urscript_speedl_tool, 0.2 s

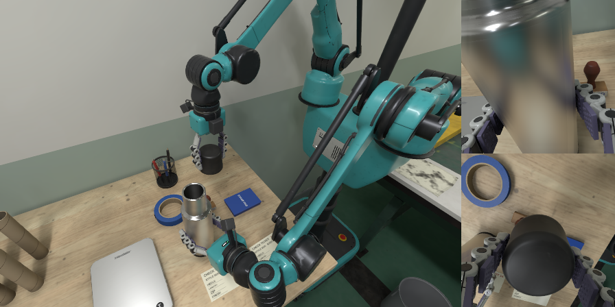R -55 435 488, 0 100 0, 77 0 63, 72. L -87 549 332, -63 34 69, 74 1 67, 73. Camera 645, 1 65 76, 100 -1 0

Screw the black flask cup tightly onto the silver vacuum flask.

speedl(in_tool([-0.073, -0.105, -0.177, 0.03, 0.02, -1.71]), a=5) # right
rq_move(119) # right
speedl(in_tool([0.000, 0.000, 0.000, 0.00, 0.00, 0.00]), a=5) # left
rq_move(117) # left
